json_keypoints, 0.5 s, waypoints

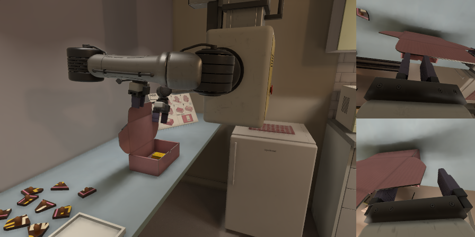R 475 -258 1038, -1 31 -95, 3 -95 -31, 94. L 466 -40 1170, 15 0 -99, 3 -100 0, 26. Base. Camera -111 760 1347, 41 -88 -24, -91 -42 0
{"right": {"points": [476.3, -295.1, 1152.5, 473.8, -203.8, 1056.1, 477.1, -312.1, 1020.8]}, "left": {"points": [447.7, -40.9, 1288.1, 466.8, -63.4, 1169.5, 465.4, -17.3, 1169.5]}, "base": [0.0, 0.0, 0.000]}

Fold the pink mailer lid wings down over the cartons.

{"right": {"points": [471.3, -315.2, 1152.8, 462.7, -224.8, 1055.8, 477.2, -332.4, 1021.2]}, "left": {"points": [398.8, -42.3, 1254.6, 416.4, -64.8, 1135.8, 415.1, -18.7, 1135.9]}}
